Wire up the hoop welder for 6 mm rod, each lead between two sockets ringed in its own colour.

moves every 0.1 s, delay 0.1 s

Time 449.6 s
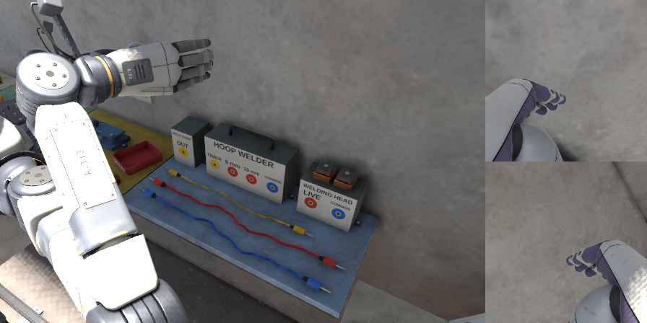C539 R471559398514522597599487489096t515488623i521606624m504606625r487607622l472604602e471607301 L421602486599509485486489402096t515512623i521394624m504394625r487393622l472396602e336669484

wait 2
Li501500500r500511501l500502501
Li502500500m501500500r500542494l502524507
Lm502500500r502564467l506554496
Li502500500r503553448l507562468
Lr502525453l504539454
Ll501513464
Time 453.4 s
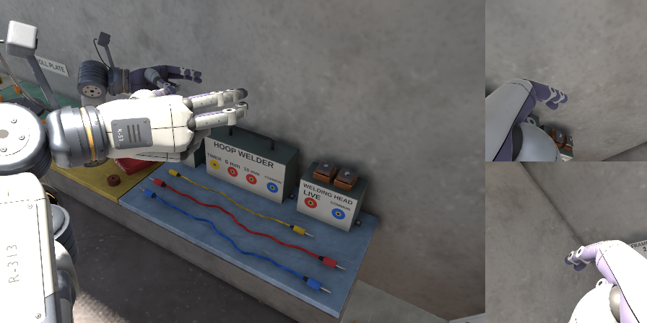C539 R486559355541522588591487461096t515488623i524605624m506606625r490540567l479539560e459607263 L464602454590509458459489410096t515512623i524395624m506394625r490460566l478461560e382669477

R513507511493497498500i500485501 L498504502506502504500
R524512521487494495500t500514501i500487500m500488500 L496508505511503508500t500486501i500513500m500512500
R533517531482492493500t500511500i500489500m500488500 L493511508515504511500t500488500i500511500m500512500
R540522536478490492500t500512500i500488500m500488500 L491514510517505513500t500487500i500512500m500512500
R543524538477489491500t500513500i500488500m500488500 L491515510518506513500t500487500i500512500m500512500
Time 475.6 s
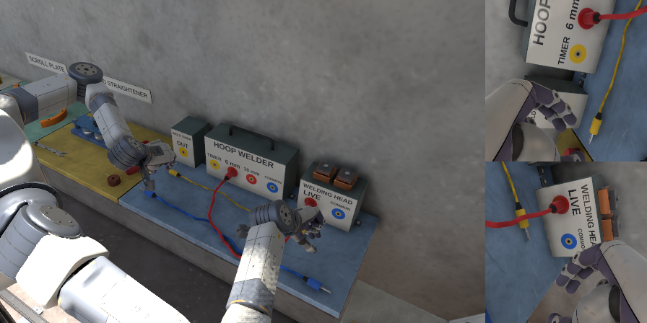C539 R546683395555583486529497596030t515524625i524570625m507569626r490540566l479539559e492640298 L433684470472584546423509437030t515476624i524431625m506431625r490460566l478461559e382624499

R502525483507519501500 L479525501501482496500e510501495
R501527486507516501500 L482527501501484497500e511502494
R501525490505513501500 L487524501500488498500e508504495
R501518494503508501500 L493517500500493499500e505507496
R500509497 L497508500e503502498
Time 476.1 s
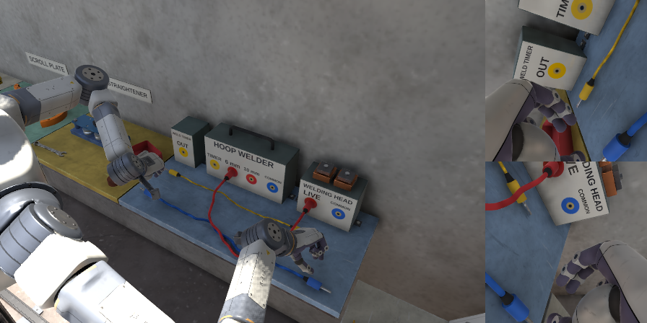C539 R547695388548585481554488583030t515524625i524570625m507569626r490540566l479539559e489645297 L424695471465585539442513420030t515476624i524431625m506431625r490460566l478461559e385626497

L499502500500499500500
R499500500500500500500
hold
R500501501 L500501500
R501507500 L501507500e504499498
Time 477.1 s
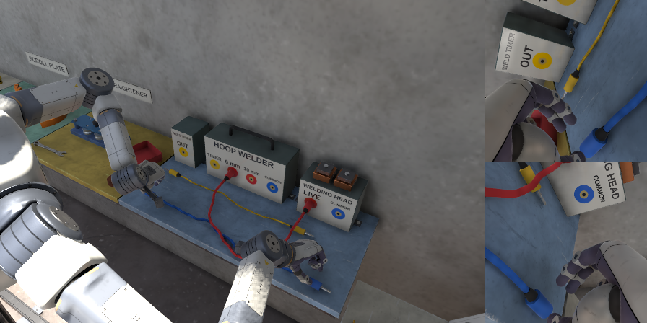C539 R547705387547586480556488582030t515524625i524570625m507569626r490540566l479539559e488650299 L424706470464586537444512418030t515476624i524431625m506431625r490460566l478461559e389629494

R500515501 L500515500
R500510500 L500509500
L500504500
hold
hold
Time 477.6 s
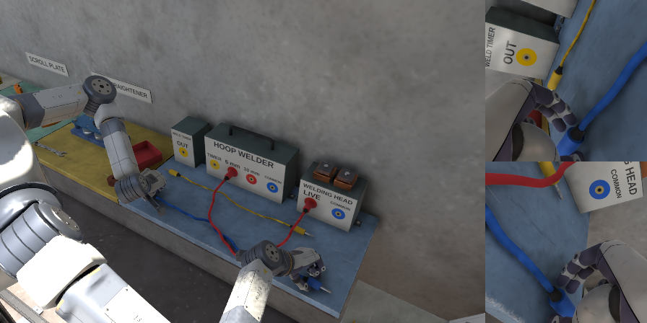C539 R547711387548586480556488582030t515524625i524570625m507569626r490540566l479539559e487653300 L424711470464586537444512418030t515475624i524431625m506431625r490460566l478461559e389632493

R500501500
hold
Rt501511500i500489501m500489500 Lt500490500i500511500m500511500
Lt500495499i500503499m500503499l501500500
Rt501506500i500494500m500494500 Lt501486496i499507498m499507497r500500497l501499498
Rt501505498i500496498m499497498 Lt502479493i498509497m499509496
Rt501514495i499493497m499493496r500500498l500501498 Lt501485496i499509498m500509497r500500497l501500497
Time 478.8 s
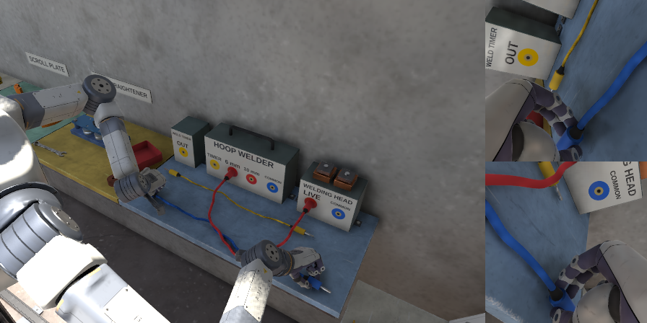C539 R547710387548585481555488583015t515532624i524562625m506562625r490540563l479539556e487652299 L424709470464586537444512418016t515468624i524437625m506437625r490460561l479460555e389631494

R500453500496492499500r500500497l500500498 L502454498500507501500m499507498r500499497l500499498e502458504
R500450501495489499500t501519494i498490497l500500498e504483494 L506451495499510502500t501484495m499507497l500499498e504450501
R500456502493486499500t501522493i498489497m499490496r500500497l500501498e507474494 L512456491499514503500t502482494i498509497m500508497e505456498
R501466504492483498500t502524491i498487495m499489495r499501498l500501498 L520464486499517504500t502479493i498510497m500510496r500499499l500499499e506464496
R502476505491482498500t502525491m499488495 L526475483499519504500t502478492i498511496r500499499l500499499
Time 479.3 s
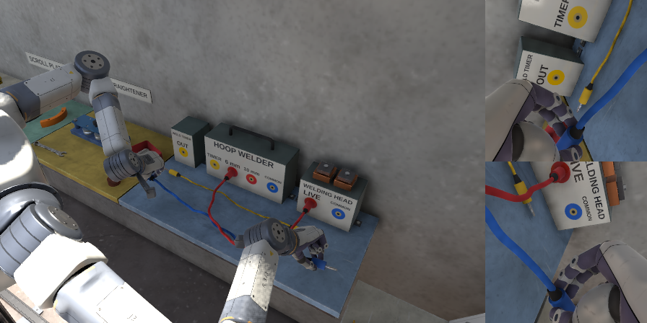C539 R547687388554582482538495593015t515531624i524562626m506562625r491540559l479540553e491638295 L427687468469585543430509430016t515468624i523437625m506437625r490459557l478459552e390609495

R501487507491482499500r500501499l500501499 L530485480499520504500i498512496m499511496
R502493507490482498500i497487496r500501499 L533492479499520503500r500499499
R502497507491481498500 L535497478499520503500e517491486
R503499508491481498500 L538499479499520503500e515498488
R503500509491482498500r500501499l500501499 L540500481499520504500e513501490
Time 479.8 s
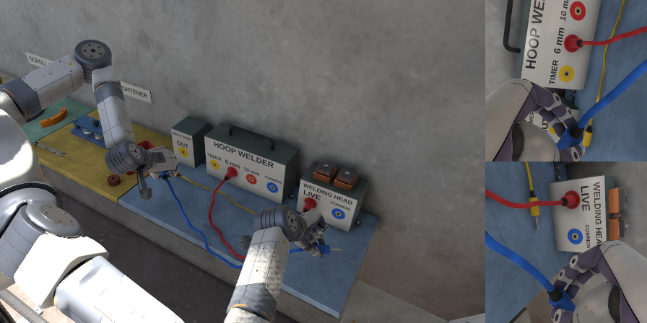C539 R548681392561578488507510599015t514531624i524562626m506562625r490541557l479541551e493635297 L444681458479584551410503457016t515468624i523437625m506438625r490458556l478458551e397603489

R504500512491482498500 L544500483499520504500e512501491
R505500515490482498500 L548500486499520503500e512498490
R507501517490481498500i498487495r499502499 L552500488498520503500e512498489
R508500518491481498500 L555500491498519503500e512499489
R509500519491482498500 L557499494499517503500e514502487
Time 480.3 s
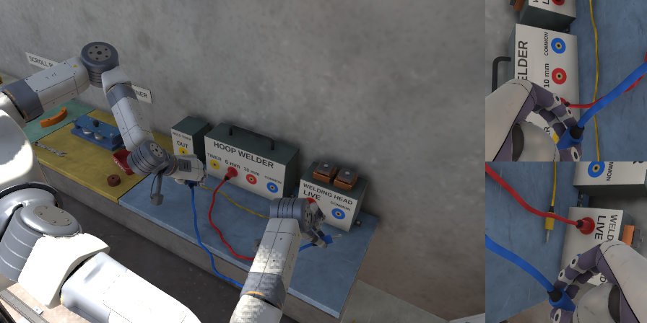C539 R551681399567574496476527594015t514531624i524561626m506562625r490543556l478542550e497636305 L468681451491583554401495490016t515468624i523437625m506438625r490457556l478458551e404603483

R510500522491482498500 L557500495499516502500t501478492i499512496e515503485
R511501524490482498500 L558500496499516502500
R512502525490482498500 L558500497498516502500
R513504525491482498500 L556502498498517502500e516518484
R512508525491481498500 L553507499498517502500e513534487
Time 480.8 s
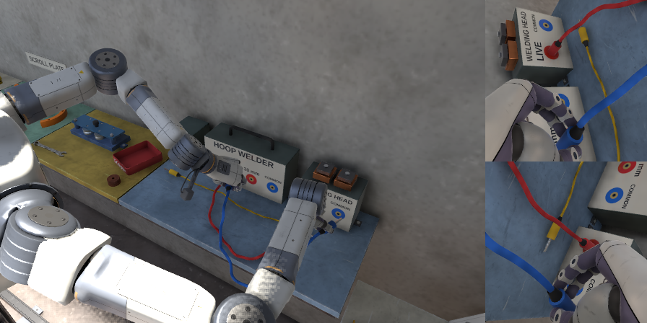C539 R557682410569572505451542576015t514531624i524561626m506562625r490543556l478542550e501639321 L497681448502584554402490518015t514468624i523437625m506437625r490457556l478458551e413607474

R512515524490482498500 L544516502499516502500e509544489
R511523522491482497500 L533525506499515502500e506548490
R510528519492484498500 L523530508499514502500e501546492
R508530513493486498500 L514532509499512502500e498544493
R505526509494490498500 L508529508499510502500e496537494
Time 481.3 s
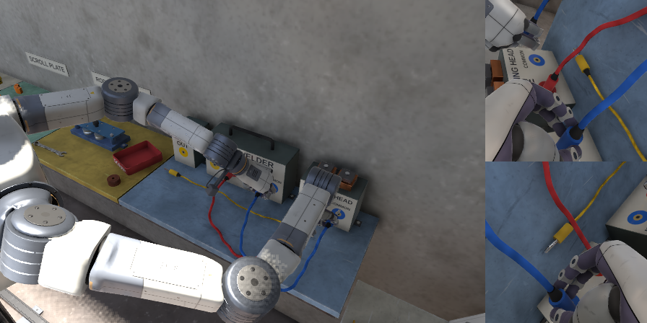C539 R562690421568571515434552554015t514531624i524561626m506561625r490543556l478542550e503640336 L514689449511585551410487541015t514468624i523437625m506437625r490457556l478458551e416624470

R503520506496493499500 L504522506500507501500e496525496
R501512503 L501513503500504500500e498514498
R501505501 L500506501
hold
R499500500500499500500
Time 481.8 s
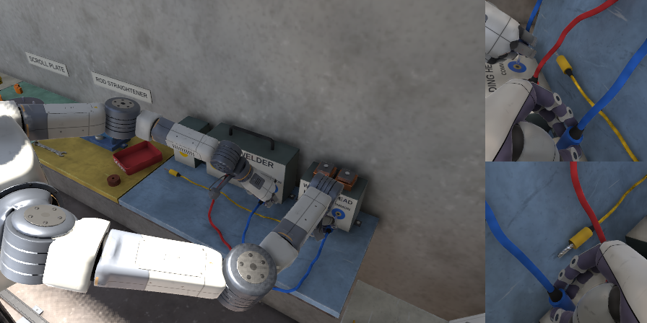C539 R564699424568571518429556543015t514531624i524561626m506561625r490543556l478542550e502643344 L517699452515586550415485551015t514468624i523437625m506437625r490457556l478458551e415636468

hold
hold
R501500501499501499500t504530487i497485494m500487494 L500500503499500500500t502473489i498514495m500513494
R502500503499502499500t504535484i497482493m500484493 L501500506499500501500t504466484i498517493m500516492
R503500505 L502500507i497518493m500517492
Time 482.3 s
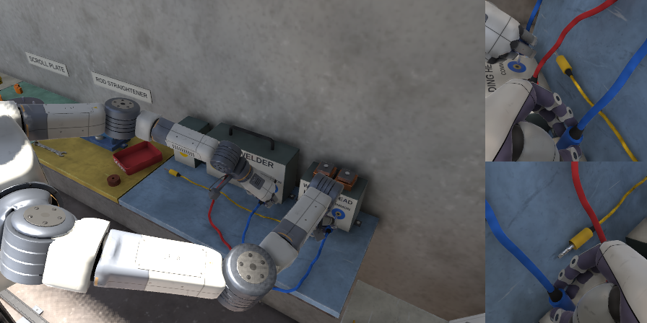C539 R564699424568571517430557543015t514531624i524561625m506562625r490543556l478542550e502643344 L517699452515586549415486551015t514468624i524437625m506437625r490457556l478458551e414636468

R503500505t505536483i497481492m498483492 L503500505t504465483i497519493m499518492
R503500504t505535484i496482493 L503500504
R502499504t505533485i496483493m498484492 L503500504
R502499504t505532486m500484493 L502500504
R502500504 L502500504
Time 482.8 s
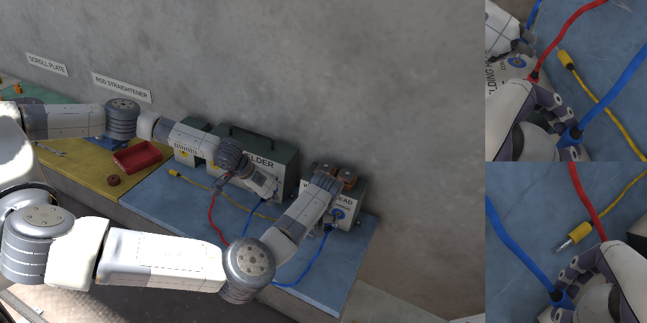C539 R565699426568571517430557543014t514532624i523562625m506561625r490543556l478542550e502642348 L518699455514586549415485551015t514467623i524438625m507437625r490457556l478458551e415636467

R502500502499500500500t505531487i498484494m499486494
R501501501
Rt504530487
Rt504529488 L500500500
Ri497485494
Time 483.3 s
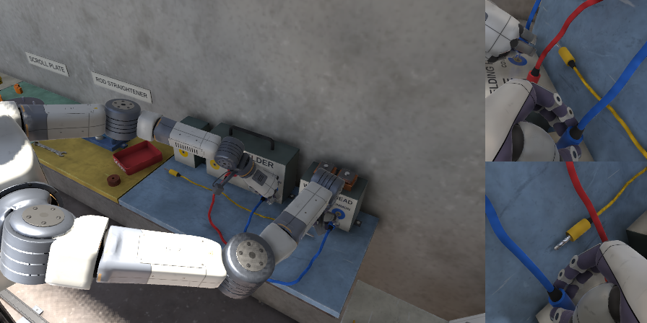C539 R566699427568571516430557543015t514531624i525561626m506562625r490543556l478542550e502642349 L519699456514586549415485551015t514467623i524438625m507438625r490457556l478458551e415636466

R501500502m499487494 L501500502
R502500504 L503500505
R504500507 L504500507
R505500508 L505500508
R504499508 L505500510
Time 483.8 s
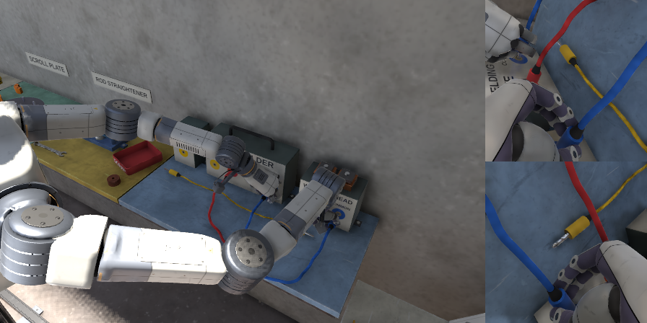C539 R567700429568571516430557543015t515532624i524562626m506561625r490543556l478542550e501642352 L520699457514586549415485551015t515467623i524438625m507438625r490457556l478458551e416636465

R504498509501500500500t503530487i497484494m500486494 L505500512
R505500508 L504501511
R503500506
hold
hold
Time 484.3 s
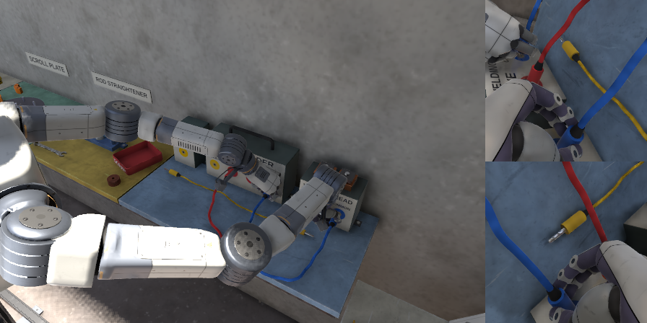C539 R568699430568571516430557543015t515532624i525561625m508561625r490543556l478542550e501641355 L521699459514586548415485551014t516467623i524437625m507438625r490457556l478458551e416636465

hold
R501501501t501516495i498492497m499493497 L501501503t501481494i498510497m499509497
R500502499t499500500i500499500m500499500 L499501500t499500500i500501500m500501500
R500502499t500498500i500502500m500502500 L499501499500500500500t500502500i500498500m500498500
R500501499t500496500i500504500m500504500 Lt500503500i500496500m500496500
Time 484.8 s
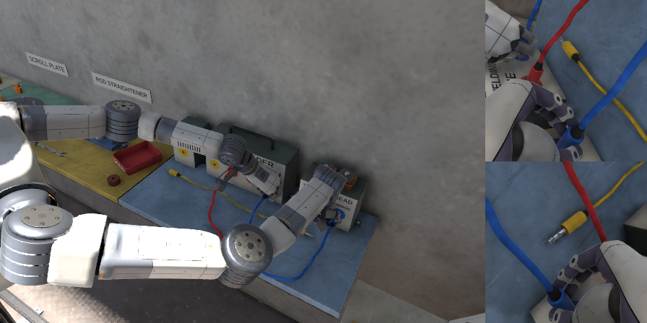C539 R568699430568571517430557543018t515529625i525563626m508562625r490543556l478542550e501642354 L520699459514586549415485551018t515470624i524436626m507436626r490457556l478458551e416636465

R499500498t500497500i500505500m500505500 L499501498
R499500496500499500500 L498501496501500499500t500502500
R499501494t500499500i500502500r500498502l500499502 L497501495t500502500r500501502l500501502
R499501494500499500500i499500500m499500500r500499504l500499503 L497500495r500501504l500501503
Rm499500500r500498507l501498506 L498500498501500500500r500503505l501503504
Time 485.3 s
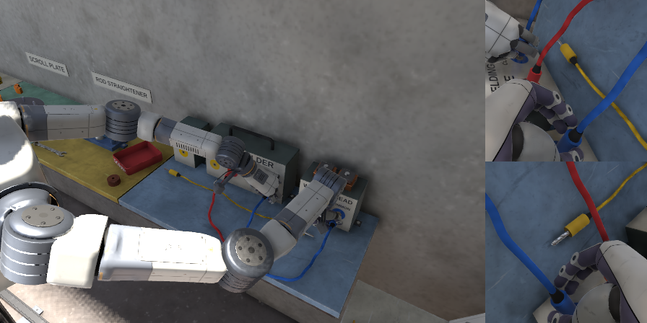C539 R567700429568571517430557543025t515526624i525567626m508567625r490542557l478541551e501642352 L520699457515586549415486551024t515472624i524433626m507433625r490458557l478459552e415637466

Rm499500500l501499503 Lr500501506l501501505
Rr500500504
Rr500500502l500500502 Lr500499503l500500503
Rr500500502 Lr500500502
Rt500505500i499494500m500495500r500499503l500499504 Lt500497501i500506500m500506500r500500502l500500502
hold
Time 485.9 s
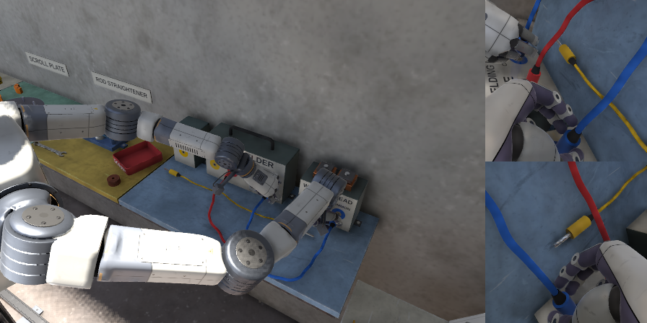C539 R567700428568571518430557543025t515526624i524567626m507567625r490541564l478540557e501642351 L519699457515585550415485551024t515473624i524433626m507433626r490460565l478461558e415636466

Rt500505500i500494500m500495500l501499502 Lt500496501i500506500
Rt499500500i500494500m500499500 L500500500t500495500i499506500m499500500
Rt500501500 Lt500499499i499506500m499500499
R500500500t501515495i499493497m499492496r500500499l500500499 Lt501485495i498507497m499509496r500500499l501500499
R500500500t503529489i498488495m499486494r500500497l500500497 Lt503472489i498512495m499516493r500500497l501500497
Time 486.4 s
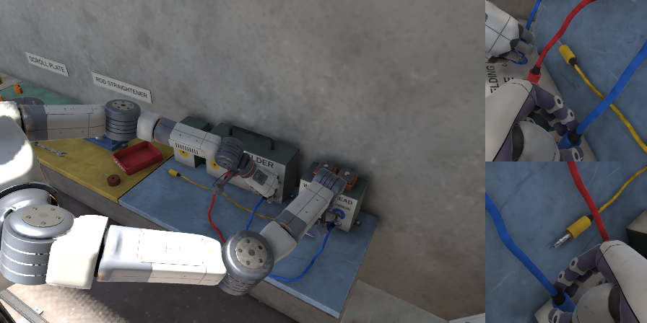C539 R567700428568571518430557542017t515529625i524559626m507564626r490540566l479539560e501642351 L519699457515585550415485551017t515470625i524440626m506436626r490459566l478461559e415636466

Rt503529489i498489495m499486494l501500497 Lt503471488i498512494
R500499501i497489495m499486494r500500497l501501497 L501500502t503472489r500500497
R501498504501499500500m499485494r500500497l501501497 L502500505500499500500t504470487i497514494m500516493r500500497l500500498
R503497507502499499500t503527489i497488495 L504500510t504467485i497516494m500518492l500500498
R504497511t503530487i498486495m499483493r500500497l500500498 L505501515501498500500t504463482i496518492m499520490r500500497l500500498
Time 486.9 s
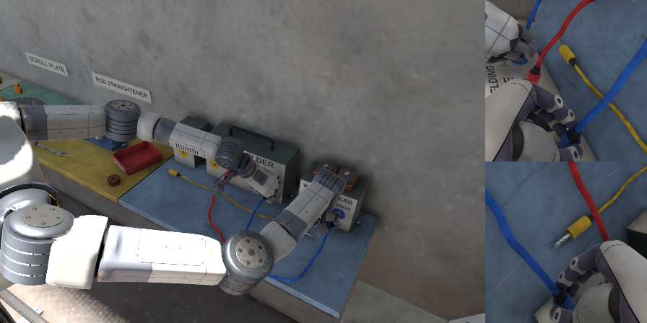C539 R567700428568571518429557542013t515533624i523559625m506563625r490540562l479540556e501642351 L520699457515585550415485551013t515468624i524441625m506438625r491460562l479461556e415637466

R506497514t504533484i498484493m499481491r500501497l500500498 L506501519t503464482m498520491r499500497l500499498
R507497517t504535483i497482493m499479490l500500498 L507502522l500499498
R508498518502500499500i496482492r500501497l500501498 L508502525t503463482m500519491r500499497l500499498
R508499518t503535482m498480490 L509502527502498500500
R509499519r500501498l500501499 L509502528
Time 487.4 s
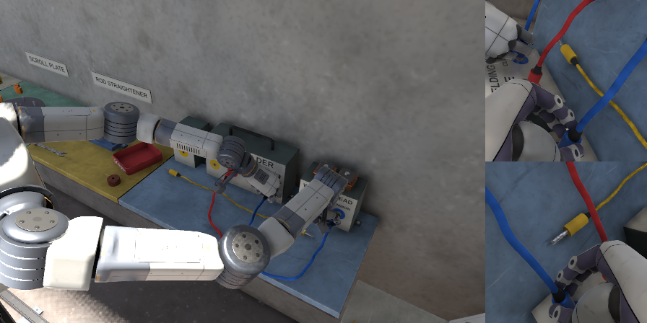C539 R568699430568571519429557543012t517533624i526559625m509564625r490541558l479540552e500642356 L520699457515586549416485551012t518468624i524441625m505439625r490459557l478459553e417637464

R507499518 L509502529r499499499l500499499
R506498516 L509502530
Rr500501499l500501499
Li496518492r500499499
hold
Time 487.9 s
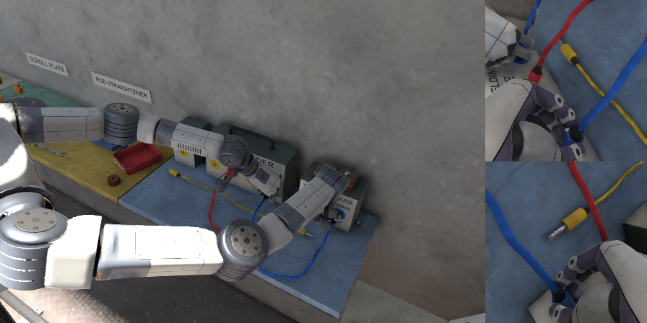C539 R569699431568571519429556543012t517534624i526559625m508564625r490542556l478541551e500641359 L521699457514586549416484552013t520468624i525441625m504440625r490458556l478458551e417637463

hold
R502501507500500500500 L503503521
R499502500 L499503516
R499503499 L499503518
R499502500500501500500 L501502522502497499500
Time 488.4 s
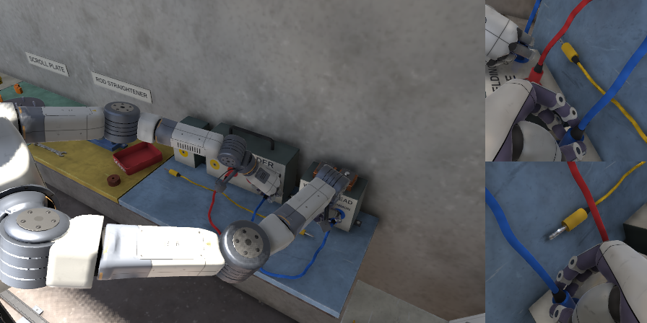C539 R569699431568571519429556542012t516534624i525559625m507564625r490543556l478542551e501642355 L520698458515586550416485551012t520466624i528440625m504439625r490457556l478458551e416637465

L503502523
L504502517
L504502515
L505503515
L504503516
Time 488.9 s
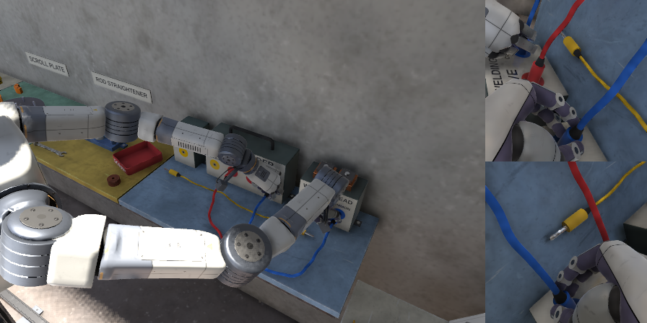C539 R569699431568571519430556543012t515534624i525558625m507564625r490543556l478542551e501642355 L521698460515585550415485550012t519465624i527440625m504437626r490457556l478458551e416637464

L503503518
L503503519
hold
Rt506536482i496483493 L504503519
L505503519
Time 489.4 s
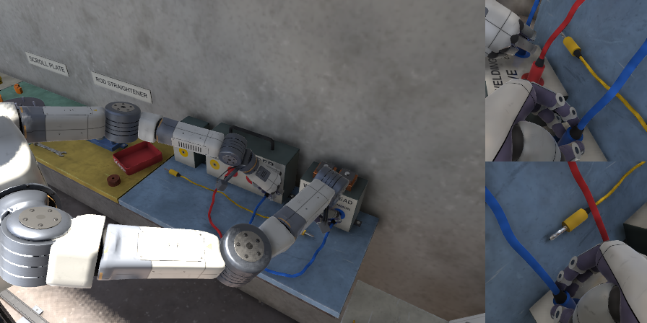C539 R569699431568570519430556543012t515534624i525558625m507564625r490543556l478542551e501642355 L521698460515585550415485551012t519466624i528440625m504437626r490457556l478458551e416637464

hold
hold
L504503517
L503503514e500496501
L502503510501499499500
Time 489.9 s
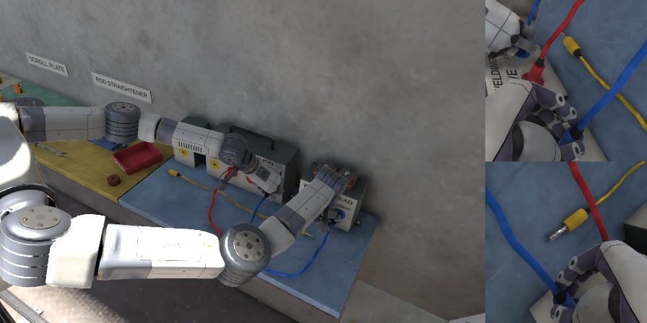C539 R568699431568571519430556543012t515534624i525558625m507564625r490543556l478542551e501642355 L521698460514585550415484551012t519466624i528440625m504438626r490457556l478458551e417636464

R499502500 L501503507
L501503504
L500503500500499500500
L500503498
L499503496499500500500
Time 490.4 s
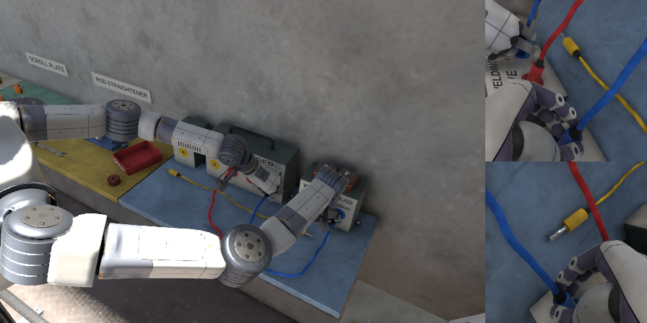C539 R569699431568571519430557543012t515534624i525558625m507564625r490543556l478542551e501642355 L521699460515585550415485551012t518465624i527440625m503437626r490457556l478458551e416636465

R499501499 L499503496
hold
Rt507536482
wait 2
R499501500t503519493i498491497m499489496 Lt501481493i497510497m501511496
R500501501t499500500i500499500m500499500 L500503497t501500500i500501500m500501500
Rt500498500i500502500m500502500 L501503498t500502500i500498500m500498500
